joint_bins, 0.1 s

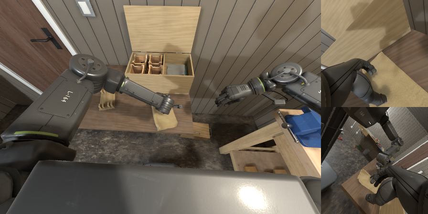R joints 64 79 -70 109 -50 68 100, 404 -261 212, 5 21 -98, -12 97 20, 26, tips 13 20 105, 20 58 106, 5 58 105, -8 34 55, -18 33 50. L joints 87 11 -123 102 43 -75 125, 480 8 44, 0 0 -100, -97 -25 0, 59, tips 13 -3 104, 20 -75 105, 6 -75 105, -8 -33 55, -18 -32 50. Torso joints 755. Base. Head 3 57. Camera 123 2 611, 54 3 -84, 5 -100 0

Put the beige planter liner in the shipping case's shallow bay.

128 128 128 128 128 128 128 83 128 128 128 128 128 128 128 128 128 128 128 128 128 128 128 125 127 127 125 126 129 128 188 128 128 128 128 128 128 128 128 128 128 128 128 128 128 128 128 128 128 128 128 128
